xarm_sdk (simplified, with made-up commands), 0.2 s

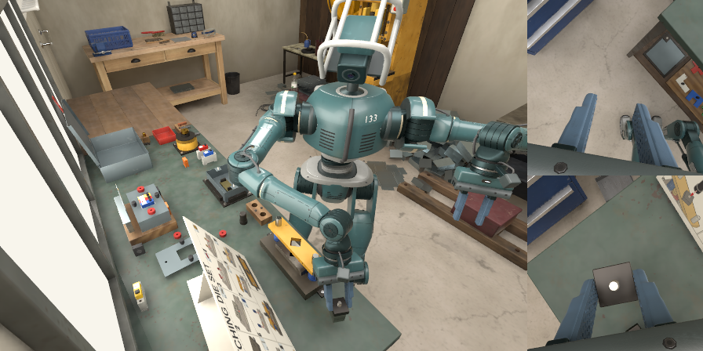R 588 -5 102, 38 14 -91, 34 -94 0, 38. L 387 295 250, 30 -5 -95, -19 -98 -1, 38. Base. Camera 982 -98 788, -77 -17 -61, -19 98 -3
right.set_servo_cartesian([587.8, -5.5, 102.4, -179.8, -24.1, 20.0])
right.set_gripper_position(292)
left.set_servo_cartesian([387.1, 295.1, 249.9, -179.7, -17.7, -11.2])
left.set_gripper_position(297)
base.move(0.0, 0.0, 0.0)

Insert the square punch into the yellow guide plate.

right.set_servo_cartesian([560.7, 21.3, 131.4, -179.8, -24.1, 21.5])
right.set_gripper_position(215)
left.set_servo_cartesian([386.6, 295.2, 250.2, -179.7, -17.7, -11.2])
base.move(0.0, 0.1, 0.0)
